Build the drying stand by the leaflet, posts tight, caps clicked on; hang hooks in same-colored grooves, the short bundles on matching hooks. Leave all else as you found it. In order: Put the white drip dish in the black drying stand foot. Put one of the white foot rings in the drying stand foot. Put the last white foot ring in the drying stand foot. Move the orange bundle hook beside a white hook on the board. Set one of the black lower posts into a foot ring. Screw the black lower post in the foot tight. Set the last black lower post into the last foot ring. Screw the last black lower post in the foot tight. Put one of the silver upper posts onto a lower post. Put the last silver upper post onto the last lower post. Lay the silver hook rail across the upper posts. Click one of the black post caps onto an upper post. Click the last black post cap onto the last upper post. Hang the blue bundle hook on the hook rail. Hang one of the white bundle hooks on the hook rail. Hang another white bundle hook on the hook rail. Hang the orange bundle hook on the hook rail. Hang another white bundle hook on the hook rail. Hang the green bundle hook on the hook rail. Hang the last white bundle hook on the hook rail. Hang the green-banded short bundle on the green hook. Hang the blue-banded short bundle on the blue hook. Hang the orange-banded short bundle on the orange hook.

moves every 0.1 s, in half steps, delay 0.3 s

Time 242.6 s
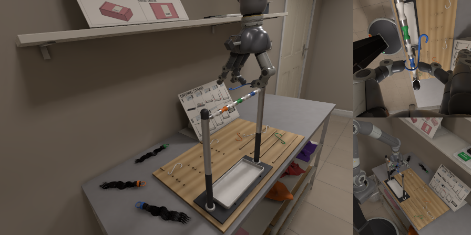C524 R555546400500600500452500588026t500473657i530609670m500523660r470601674e607411348

hold
R498508502500504500500
R498514502500508500500
R500518500
R502520498
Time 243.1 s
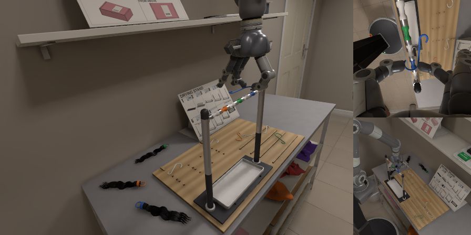C524 R555548400500600500454500589026t500473657i530609670m500523660r470601674e606411349

R502518500
R500516502
R503516504
R507516505
R511514508
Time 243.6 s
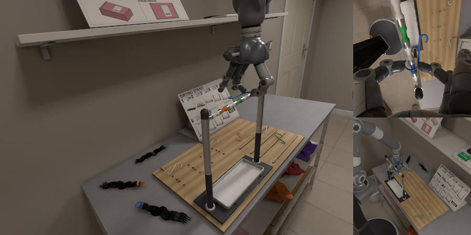C524 R555553401500600500455500589026t500473657i530609670m500523660r470601674e602412350

R513510510m500496499r500501499
R509506507t500502499i500504497m500497499r500503498
Ri500506496r500506496
Ri500506495r500507496
Ri500506496r500506496
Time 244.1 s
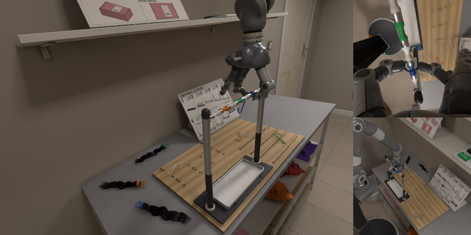C524 R557555402500600500455500589027t500473658i530609669m500523660r470602673e600413352

Ri500503498m500498500r500503498
Rt500501500i500499501m500499500r500498501
Rt500499500i500496503m500501500r500496502
Rt500497500m500502500
Rt500496500m500504500
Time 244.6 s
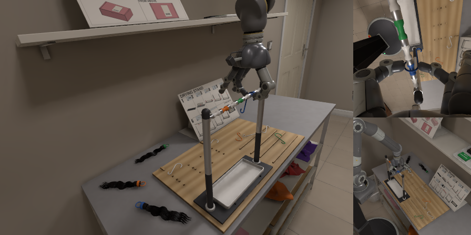C524 R557555402500600500455500589027t500473658i530614666m500523660r470607670e600413352

Rt500495500m500504500
Rt500498500i500507495m500504500r500508496
Ri500510492r500511493
Rr500513491
Ri500509493r500512491
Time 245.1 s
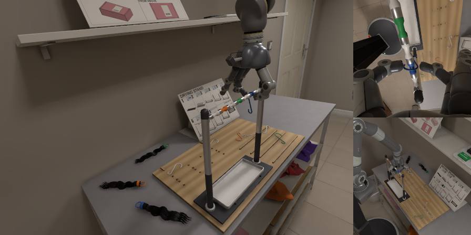C524 R557555402500600500455500589036t500468657i530612667m500528660r470609669e600413352

R500496500i500509492r500510493
R500486500i500509492r500506495
R500474500i500505496
R500464500i500505496r500502498
R500458500i500505496r500503497
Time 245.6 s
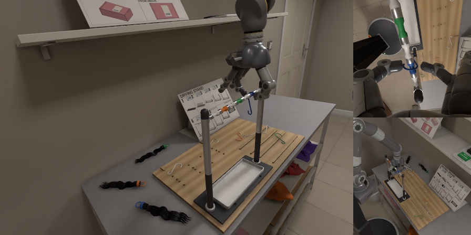C524 R557553403500600500455500589037t500468658i530620661m500529660r470622659e601412352

R500462500
R500468500r500505496
R500482500
Rr500504496
Rr500501499
